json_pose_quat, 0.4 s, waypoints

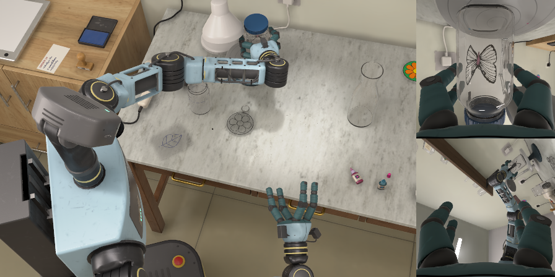R 503 -10 190, 20 92 34, -58 39 -71, 110, tips 19 -63 131, 19 63 131, -19 63 131, -19 -62 131. L 560 533 165, -1 93 -36, -100 -1 0, 76, tips 18 45 130, 19 -47 131, -19 -48 131, -19 46 131. Camera 264 -606 1501, 4 52 -85, 97 -22 -9
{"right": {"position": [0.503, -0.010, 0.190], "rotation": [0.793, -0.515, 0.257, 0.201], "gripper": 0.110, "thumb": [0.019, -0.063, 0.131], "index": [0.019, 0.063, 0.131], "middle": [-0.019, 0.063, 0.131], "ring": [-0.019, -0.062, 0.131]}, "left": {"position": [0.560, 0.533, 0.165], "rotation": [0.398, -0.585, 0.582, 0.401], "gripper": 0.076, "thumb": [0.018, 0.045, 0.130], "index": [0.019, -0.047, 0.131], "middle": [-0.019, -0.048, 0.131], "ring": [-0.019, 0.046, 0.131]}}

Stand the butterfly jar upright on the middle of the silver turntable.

{"right": {"position": [0.503, -0.009, 0.191], "rotation": [0.791, -0.516, 0.258, 0.205], "index": [0.019, 0.064, 0.131], "ring": [-0.019, -0.063, 0.131]}, "left": {"position": [0.562, 0.530, 0.163], "rotation": [0.397, -0.587, 0.583, 0.398], "gripper": 0.079, "thumb": [0.018, 0.047, 0.131], "index": [0.019, -0.049, 0.131], "middle": [-0.019, -0.050, 0.131], "ring": [-0.019, 0.048, 0.131]}}
